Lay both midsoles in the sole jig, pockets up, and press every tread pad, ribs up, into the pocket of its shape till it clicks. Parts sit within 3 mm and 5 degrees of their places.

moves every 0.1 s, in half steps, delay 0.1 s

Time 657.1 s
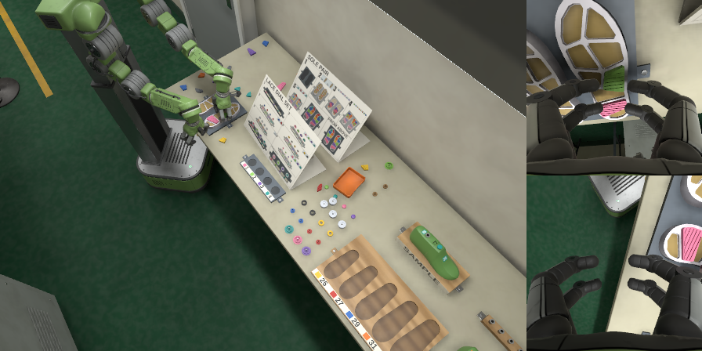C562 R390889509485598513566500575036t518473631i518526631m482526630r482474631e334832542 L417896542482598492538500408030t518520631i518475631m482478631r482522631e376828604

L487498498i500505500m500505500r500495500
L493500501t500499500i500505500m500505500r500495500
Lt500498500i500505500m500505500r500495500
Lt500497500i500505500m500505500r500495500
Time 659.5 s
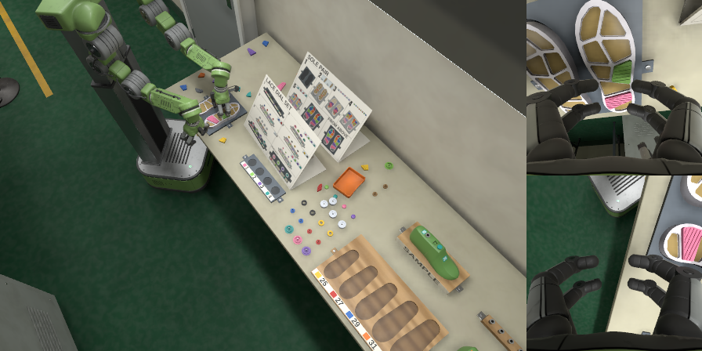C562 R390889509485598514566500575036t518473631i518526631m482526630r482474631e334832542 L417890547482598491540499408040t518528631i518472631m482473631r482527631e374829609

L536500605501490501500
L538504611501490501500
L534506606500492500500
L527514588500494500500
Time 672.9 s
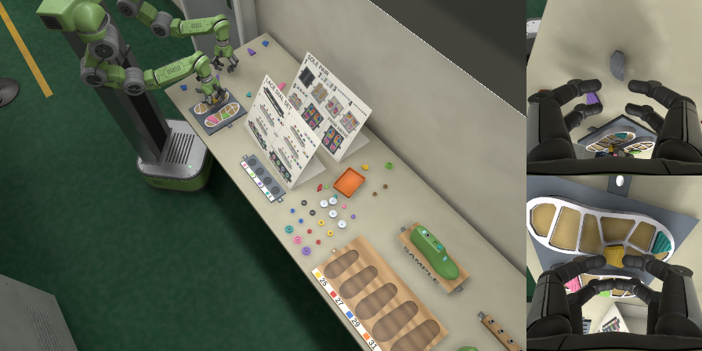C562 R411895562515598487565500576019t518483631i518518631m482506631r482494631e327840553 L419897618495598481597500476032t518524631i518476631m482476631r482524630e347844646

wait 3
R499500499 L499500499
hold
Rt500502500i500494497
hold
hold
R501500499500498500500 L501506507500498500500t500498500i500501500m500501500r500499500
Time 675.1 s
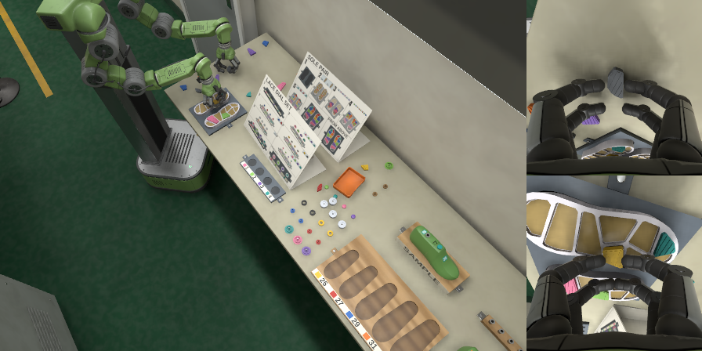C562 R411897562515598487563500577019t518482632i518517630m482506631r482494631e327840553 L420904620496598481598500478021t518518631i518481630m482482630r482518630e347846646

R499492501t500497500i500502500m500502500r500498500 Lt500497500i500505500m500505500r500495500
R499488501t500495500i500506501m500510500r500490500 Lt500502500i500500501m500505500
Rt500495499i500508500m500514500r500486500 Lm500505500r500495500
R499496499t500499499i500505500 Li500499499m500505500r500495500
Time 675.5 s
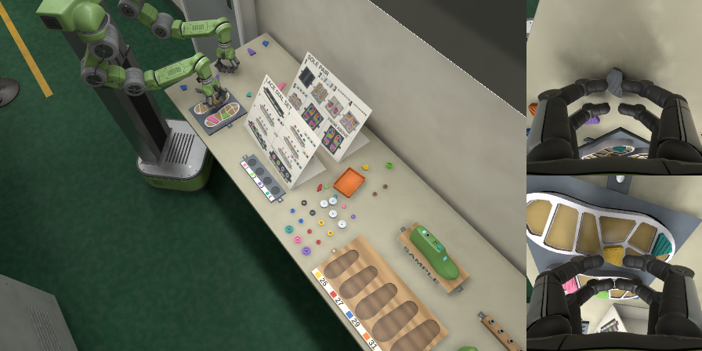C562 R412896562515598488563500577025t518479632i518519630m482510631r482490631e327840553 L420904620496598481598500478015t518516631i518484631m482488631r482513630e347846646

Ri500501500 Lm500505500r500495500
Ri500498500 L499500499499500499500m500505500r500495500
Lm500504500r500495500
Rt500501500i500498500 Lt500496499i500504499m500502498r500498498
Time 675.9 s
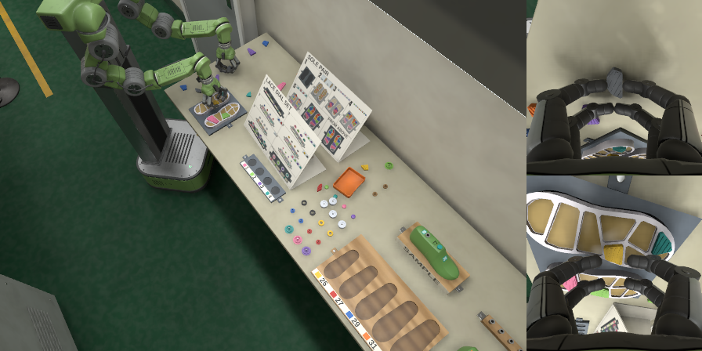C562 R412896561515598488563500577030t518478631i518524631m482521631r482479631e327840553 L420904620496598480598500478018t518518631i518484630m482493631r482508630e347846646

Lt500495500i500502501m500502500r500497500
Lt500493500i500504501
Rt500503500i500498500m500497500r500503500 Lt500497499i500503499m500504499r500497499
R503498497t500505500i500495500m500495500r500505500 Lm500505497r500496497
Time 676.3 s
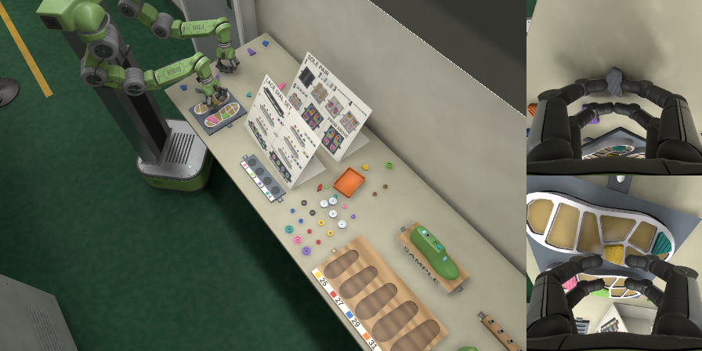C562 R412896561515598488563500577026t518479631i518521630m482521631r482479631e327840553 L421903620496598480598499478015t518515632i518484632m482493632r482506632e347846646

R506498494m500495500r500505500 Lt500498497i500504497
R503500494t500503500i500495500m500495500r500505500
Rt500503500i500495500m500495500r500505500
Ri500495500m500495500r500505500
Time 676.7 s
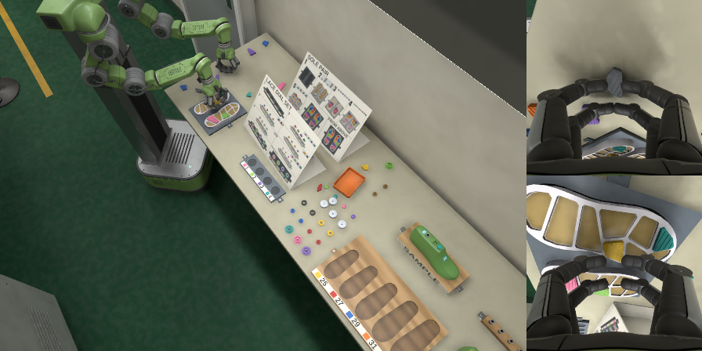C562 R413896560515598488563500577017t518484631i518516630m482516631r482484631e328840553 L420904620496598480598500478015t518515631i518484630m482494631r482506631e347846646

R499500501t500503500i500495500m500495500r500505500
Rt500504500i500496500m500496500
R497502500t500504500i500497500
R497506500t500500499i500498499m500498499r500502499
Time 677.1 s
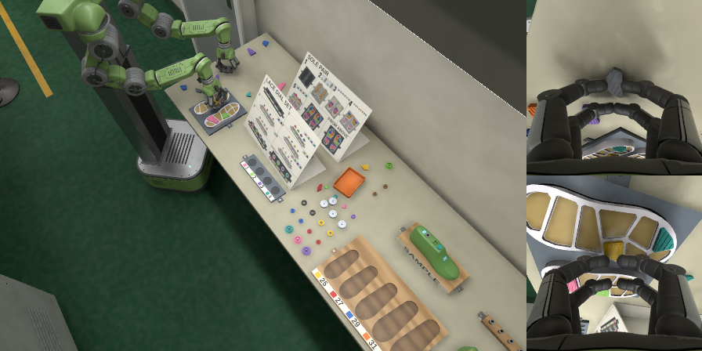C562 R413896561515598488563500577006t518489631i518510630m482510631r482490631e328840553 L420904620496598480598500478015t518515631i518484630m482494631r482506631e347846646

R497512500t500501498i500496498m500496498r500505498
R497520500t500501499i500499499m500499499r500501499
R494526500t500502500i500497499m500497499r500503499
R492534500i500499501m500498499
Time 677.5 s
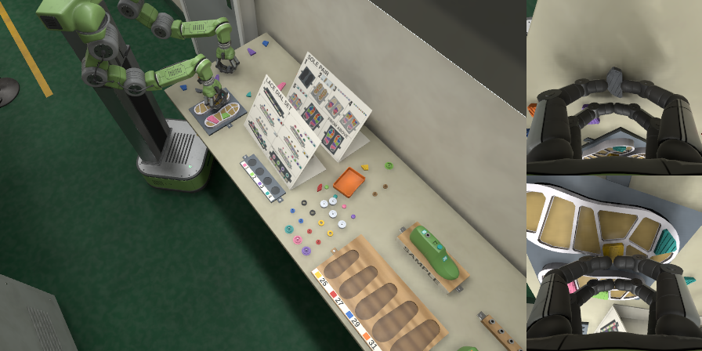C562 R413898561516598488563499577000t518491628i518507627m482508630r482492630e327841553 L420904620496598480598500478015t518515631i518484630m482494631r482506631e347846646

R490538498r500502499
R490538498
hold
R490536498496500501500
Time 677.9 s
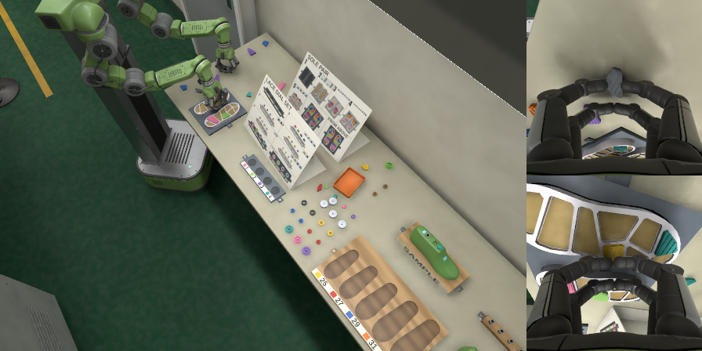C562 R413899561516598489563498577000t518491626i518507626m482507629r482493629e328841553 L420904620496598480598499478015t518515631i518484630m482494631r482506631e347846646

hold
R490536498
L503498500
R490526498t500496504i500504504m500504500r500496500 L503490500
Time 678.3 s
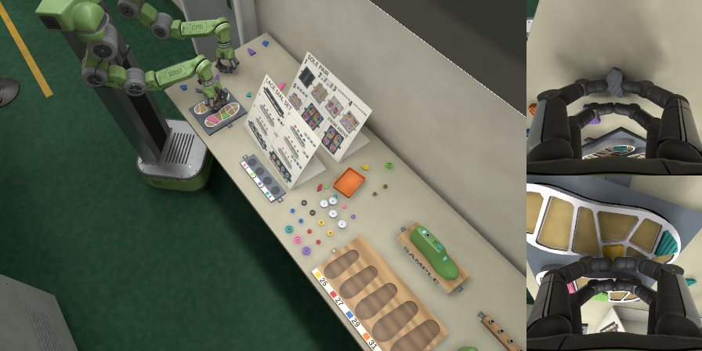C562 R413899561516598489563499577000t518491625i518507625m482507629r482493629e328841553 L420904620496598480598499478015t518515631i518484630m482494631r482506631e347846646

R490514498t500489505i500513505m500512501r500487501 L503478497
R490490498t500483505i500518505m500518501r500482501 L499460487501496501500
R493464496t500482505i500520505m500515501r500485501 L495446472500490500500t500498499r500497498
R502448484t500488503i500515503 L488446442500478500500
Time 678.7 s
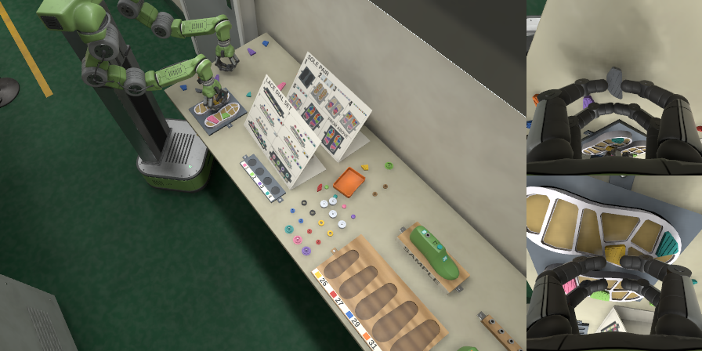C562 R412897560514598488563500577024t518479630i518519629m482520630r482480630e327841553 L420898619496598481598500481015t518515630i518484630m482494631r482506631e347845646

R506450466t500497501i500505501 L481456415500468500500
R515470438 L481472392500462500500
R524488410i500498500 L480490380499456501500
R529498387i500499500 L480498374499452501500
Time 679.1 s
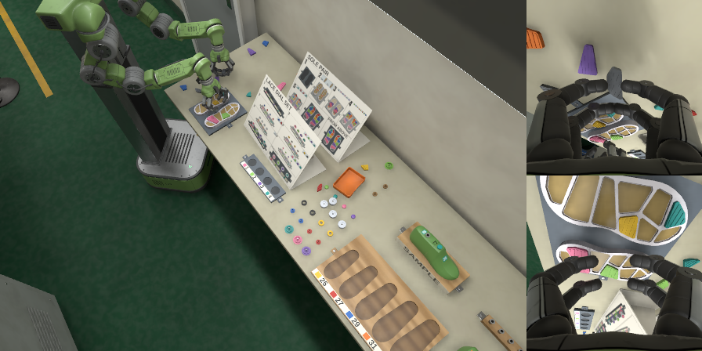C562 R414889550515598487563500577038t518473631i518527631m482526631r482474631e328838552 L417890599501598481600500505015t518515630i518484630m482494631r482507631e348845643

R528500377 L480500374497452500500
R518500370 L480500374497452500500
R508498374 L477500380497454500500t500497499i500505498m500505497r500495498
R491498399 L480498402499462499500
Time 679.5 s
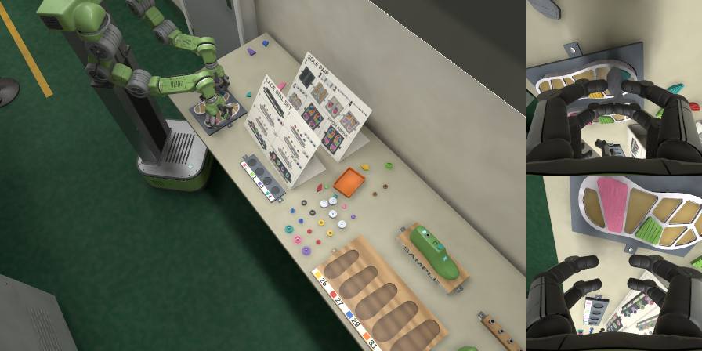C562 R420889524515598488563500577037t518473631i518526631m482526631r482474631e335838548 L413890572508598482592500540015t518515631i518484630m482494631r482507631e352847635

R477498428 L485498428499472499500
R471498442 L488500439497476500500
R471498445 L488500442497476500500
R462498450 L489500443499476501500
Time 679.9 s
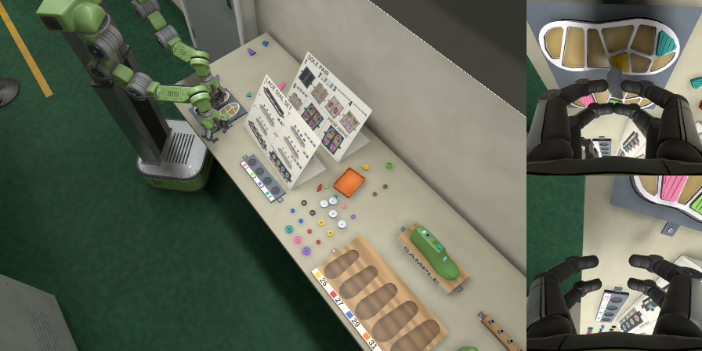C562 R416889507516598488563500578037t518473631i518526631m482526631r482474631e336839545 L410890555512598484581500559015t518515631i518485630m482494631r482506631e355846625

R454498456 L489500443500478500500
R451500458 L489498443499478499500
R449498460 L486498446499478499500
R447498463 L488502453497480500500
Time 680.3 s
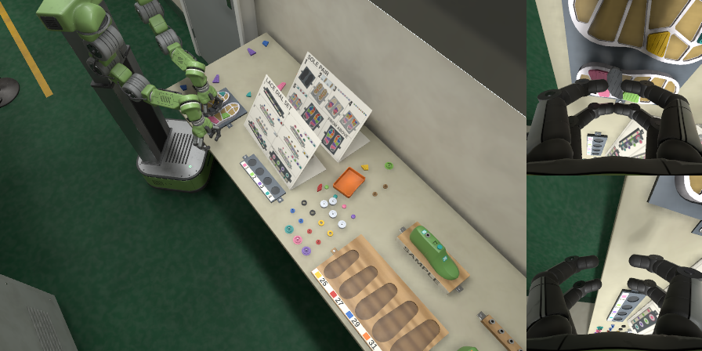C562 R406889497516598488563500577037t518473631i518526631m482526631r482474631e331840544 L408890543515598487569500572015t518515631i518485630m482494631r482506631e358844616

R444500465 L490504462497484500500
R445500467 L492506466500486500500
R447498468 L493508467500486500500
R449498471 L495508477
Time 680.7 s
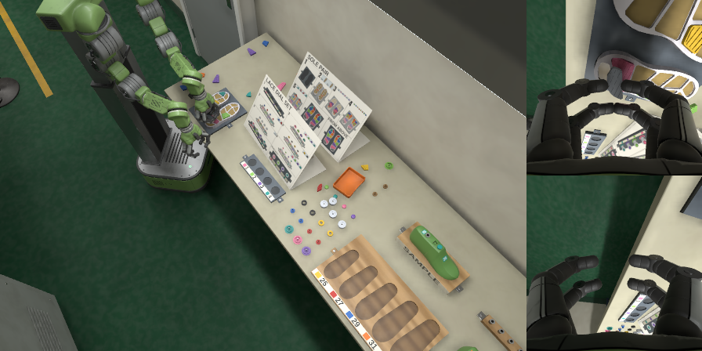C562 R395889489516598487563500577037t518473631i518526631m482526631r482474631e326840545 L407891534516598489559500580015t518515631i518485630m482494631r482506631e359841608

R455498474 L496510490499496499500
R456500478 L496512496499496499500
R456498478e493510501 L496510496e500500497
R463498480 L496508499e501496496
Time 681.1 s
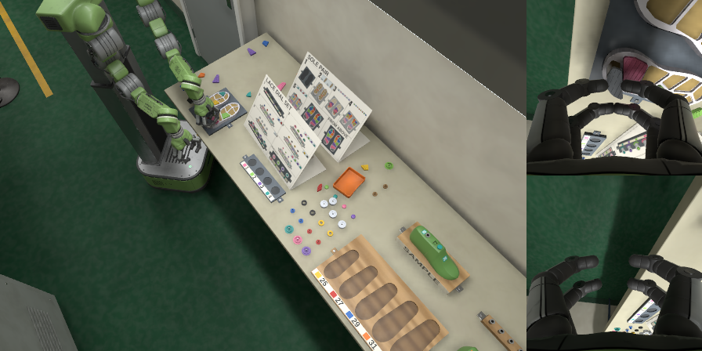C562 R384889482516598487563500577037t518473631i518526631m482526631r482474631e323841547 L406894531517598489556500583015t518515631i518485630m482494631r482506631e359840605

R472498486 L499508501
R485498493
hold
hold
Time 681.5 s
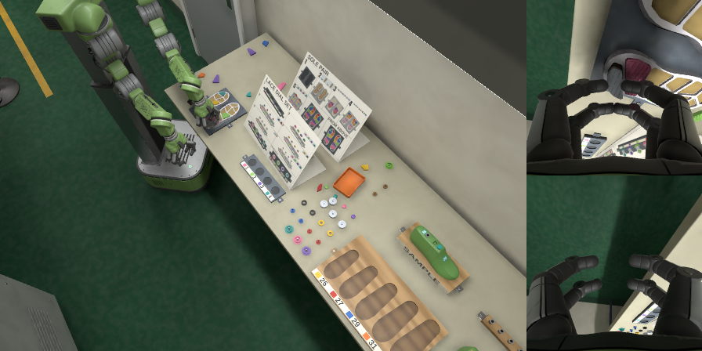C562 R380889480516598487563500577037t518473631i518526631m482526631r482474631e322842547 L406895530517598489556500583015t518515631i518485630m482494631r482506631e359840605

hold
Li500504499m500504498r500496498
hold
R497498503 L497498503
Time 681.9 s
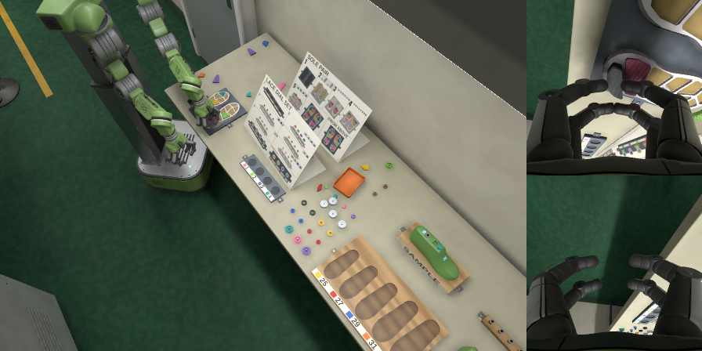C562 R380889480515598487563500577037t518473631i518526631m482526631r482474631e322842547 L406895530517598489556500583015t518515631i518484631m482494631r482506631e359840605

R499498504
L499498504
hold
hold
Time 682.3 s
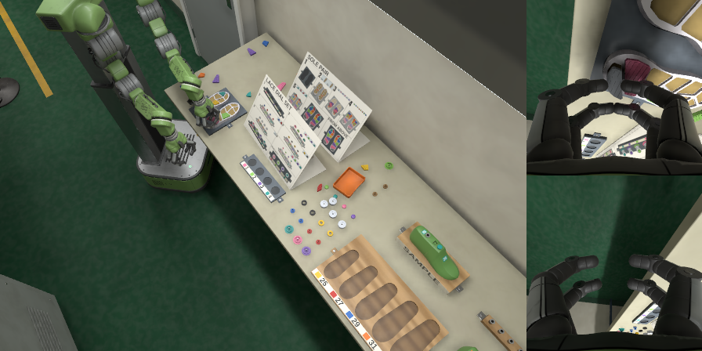C562 R380889480515598487563500577037t518473631i518526631m482526631r482474631e322842547 L406895531517598489556500583015t518515631i518484631m482494631r482506631e359840606

L499502501
L499506501
L497508503
L497508503499502501500
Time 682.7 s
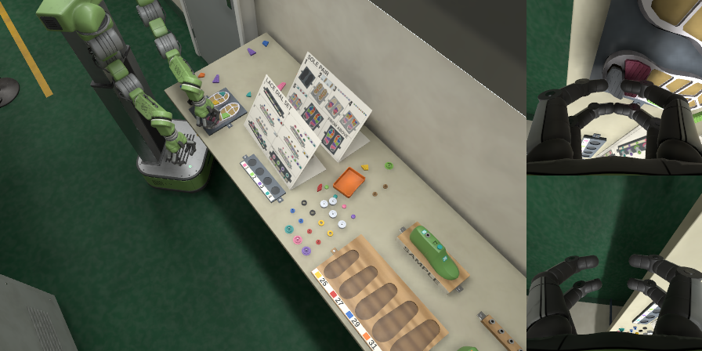C562 R380889480515598487563500577037t518473631i518526631m482526631r482474631e322842547 L406897531517598489556500583015t518515631i518484631m482494631r482506631e359841606

hold
L499500501500500500500
hold
hold
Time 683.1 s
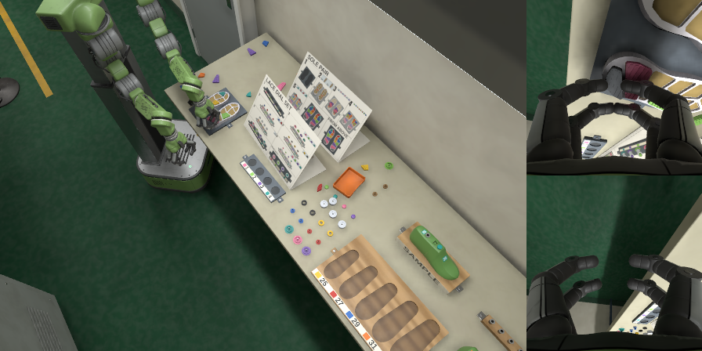C562 R380888480515598487563500577037t518473631i518526631m482526631r482474631e322842547 L406897531516598489557500582015t518515631i518484631m482494631r482506631e359841606

Lt500498499i500503498m500503498r500497498
Lt500499500i500501500m500501500r500499500
Lt500501500i500499500m500499500r500501500
L497498503t500502500i500498500m500499500r500501500
L497492503t500503500i500497500m500498500r500502500
L500488503t500503500i500497500m500498500r500503500
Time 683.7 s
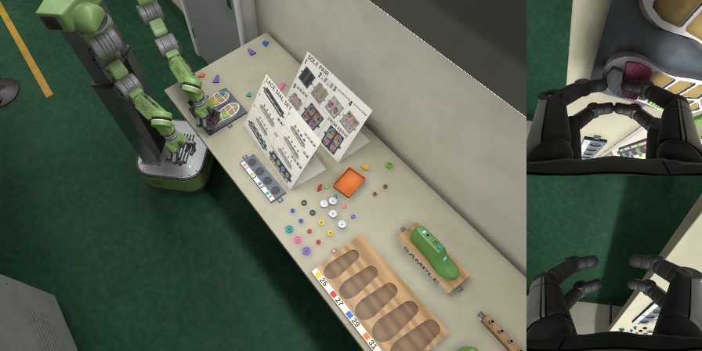C562 R380889480515598487563500577037t518473631i518526631m482526631r482474631e322842547 L406897531516598489557500582016t518516631i518483631m482493632r482507631e359841606

Lt500506500i500494500m500489500r500511500
Lt500503499i500496499m500488499r500511499
Lt500501500i500499499m500491499
Lt500499500i500502500
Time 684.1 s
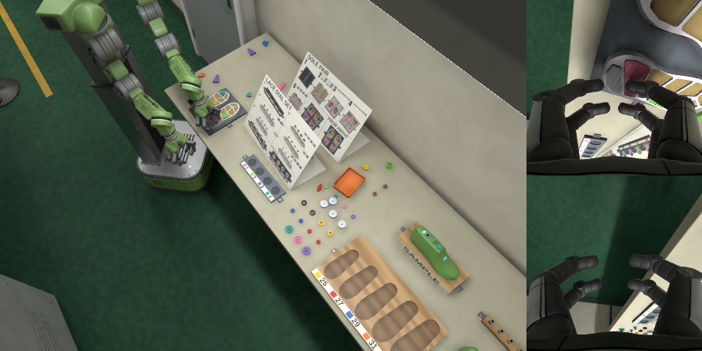C562 R380889480515598487563500577037t518473631i518526631m482526631r482474631e322842547 L406896531516598489557500582027t518521630i518478631m482483631r482517631e359841606

L499498501t500494500i500503500m500504500r500496500
L503498500t500492500i500505500
L504498499t500494500i500505500m500505500r500495500
L503498500t500497500i500505500m500505500r500495500
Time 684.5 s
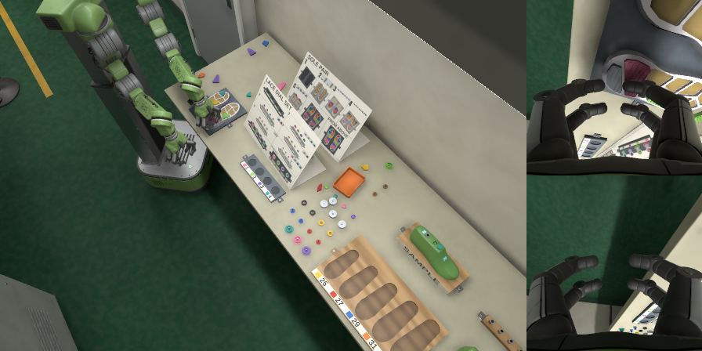C562 R380889480515598487563500577037t518473631i518526631m482526631r482474631e322842547 L406896531516598489557500582019t518516631i518481631m482484631r482516631e359840605

Lt500498500i500505500m500505500r500495500
L500500503t500498500i500505500
L497502503t500497500i500505500
L497506503t500499499i500503499m500503499r500497499
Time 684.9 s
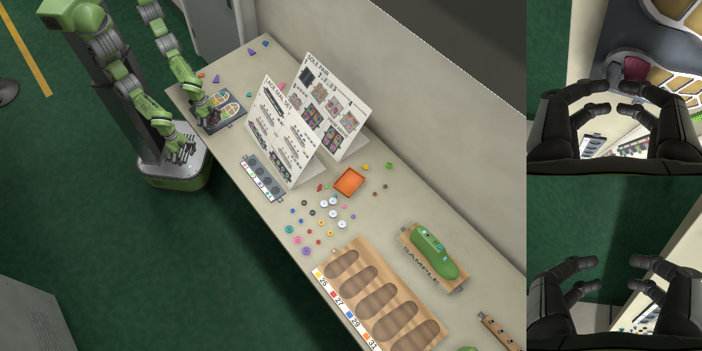C562 R380889480515598487563500577037t518473631i518526631m482526631r482474631e322842547 L407896530516598489557500582009t518512631i518487631m482489631r482511631e359840605

L499512501t500499500i500502500m500501500r500499500
L499520504t500500499i500502499m500502499r500498499
L497528506t500499500i500503499m500503498r500497499
L497536508
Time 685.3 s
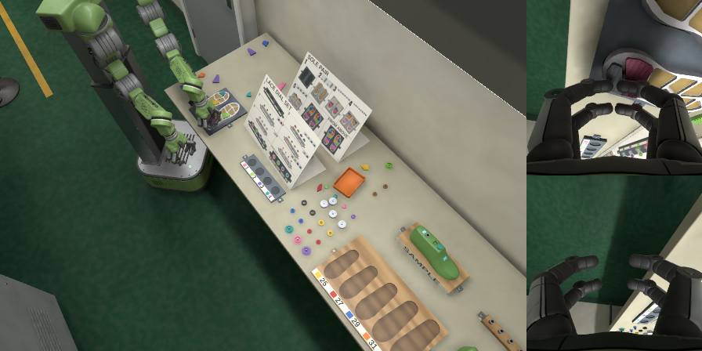C562 R380888480515598487563500577037t518473631i518526631m482526631r482474631e322842547 L407897530517598488557500583002t518510629i518491629m482491630r482509630e359840605

L496540510r500498499
L496538510
L494538511
hold
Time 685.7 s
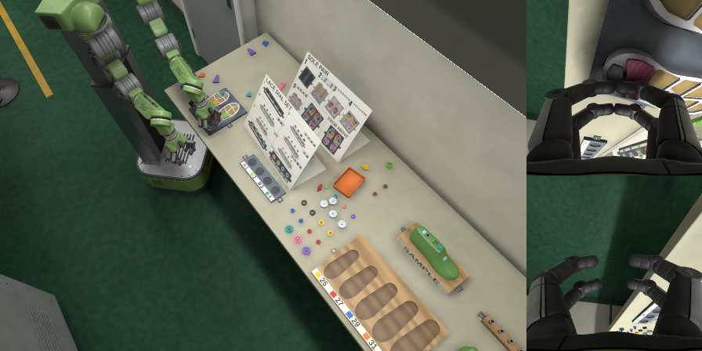C562 R380888481516598487563500577037t518473631i518526631m482526631r482474631e322842547 L407899530516598488557501582000t518508625i518494625m482493629r482507629e360840605

hold
L494528511t500503505i500498504m500499500r500501500
L494518511t500510506i500490505m500491501r500509501
L494496511t500517506i500481505m500482501r500518501
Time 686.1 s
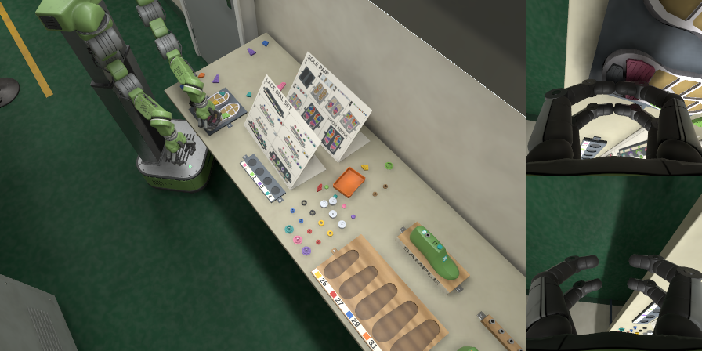C562 R380889480515598487563500577037t518473631i518526631m482526631r482474631e322842547 L407899530516598489557501582000t518508625i518493625m482491629r482509630e360840605

L494474511t500519504i500478505m500481501r500519501
L496458516500504497500t500518504i500481504
L493454524499510499500t500509501i500492501r500507500
L488468548499520499500t500502501
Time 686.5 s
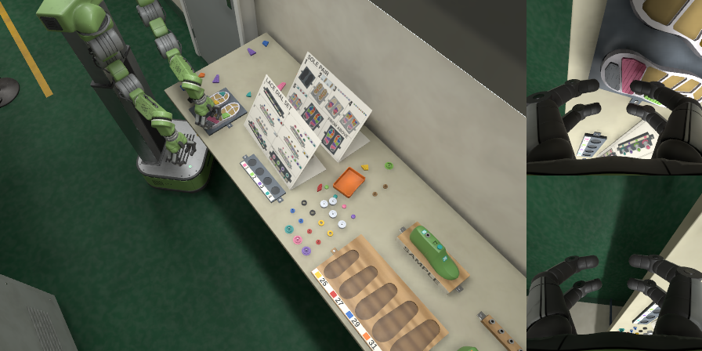C562 R380889480515598487563500577037t518473631i518526631m482526631r482474631e322842547 L406893532516598489558500581041t518529631i518472631m482473630r482527631e359841606

L481486572500532500500
L476496593500542500500t500498500i500501500
L472500606500548500500
L469502614503552500500
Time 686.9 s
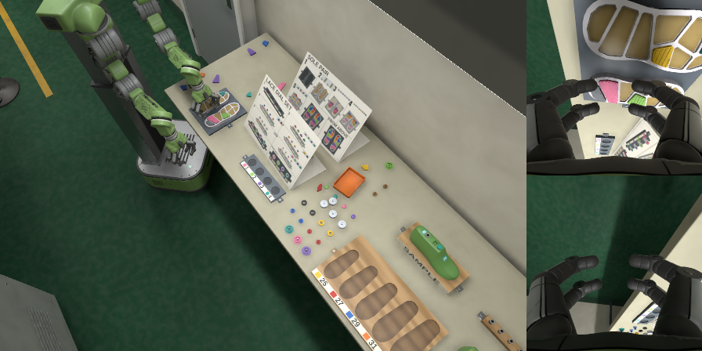C562 R380888480515598487563500577037t518473631i518526631m482526631r482474631e322842547 L401890551512598483580500560042t518529631i518471631m482472630r482528631e352847624

L468500618503552500500
L469500620501552501500
L468502621501554501500
L466502620503554500500
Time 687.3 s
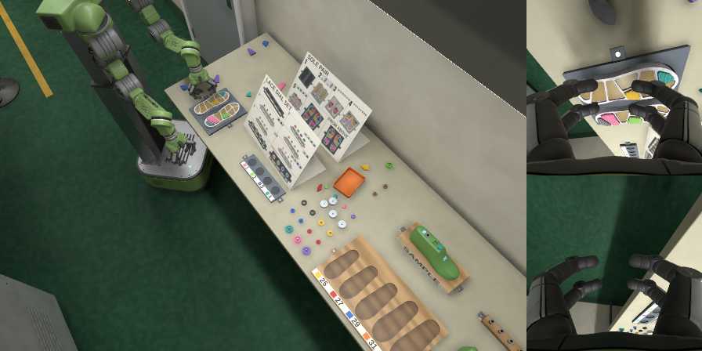C562 R380888480515598487563500577037t518473631i518526631m482526631r482474631e322842547 L394890576505598480597500525041t518529631i518472631m482472630r482528631e340848643

L466502620503552500500
L468504618501550501500
L469508611501548501500
L474516596503542500500
